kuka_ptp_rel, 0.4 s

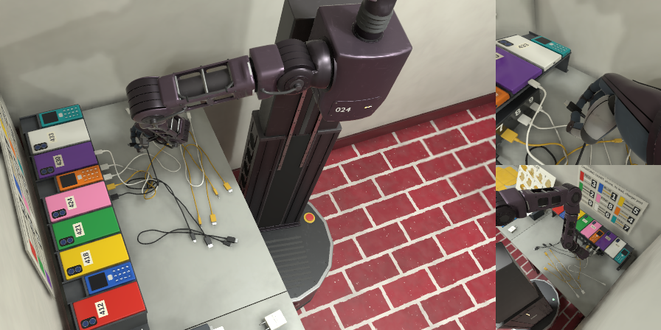R joints 1 81 -109 104 20 -54 -105, -88 -499 121, 12 -41 -90, -97 -26 -1, 2, tips 15 29 90, 15 48 92, 5 38 53, -8 36 47, -18 35 42. Torso joints 882. Base. Camera 794 -532 1450, -49 22 -84, 22 97 12

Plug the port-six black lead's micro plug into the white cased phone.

PTP_REL {A1 -9.05, A2 -2.38, A3 -2.49, A4 -6.93, A5 -9.68, A6 8.79, A7 13.97}
GRIP(0.0)
SET_thumb({thumb_x 0.8, thumb_y 4.2, thumb_z -3.0})
SET_index({index_x 1.1, index_y -4.1, index_z -3.2})
